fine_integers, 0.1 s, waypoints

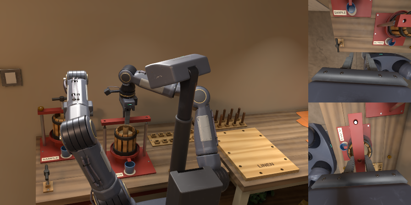R 430 66 228, 0 1 -100, 100 -1 0, 30. L 331 286 261, 0 0 -100, -7 -100 0, 38. Base. Camera -809 387 988, 83 -30 -46, -31 -95 7
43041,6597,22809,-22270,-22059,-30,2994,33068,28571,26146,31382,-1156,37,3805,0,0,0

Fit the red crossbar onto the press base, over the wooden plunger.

42995,6559,21538,-22418,-21967,-49,0,33090,28618,26162,31367,-1114,37,3805,46,-6,6
